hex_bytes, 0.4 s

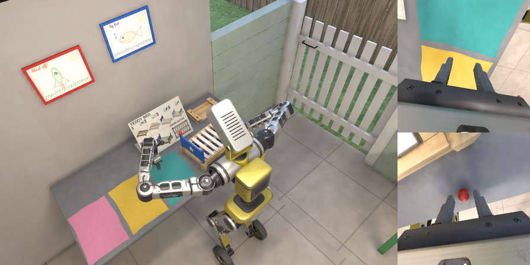R 191 1578 1222, 0 100 0, 84 0 53, 40. L -363 1385 977, 0 100 -1, 63 -1 -77, 45. Base. Camera 1606, -6 75 66, 100 7 0

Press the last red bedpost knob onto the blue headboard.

8037FF8A9800800800A21800800800800800800982800800800
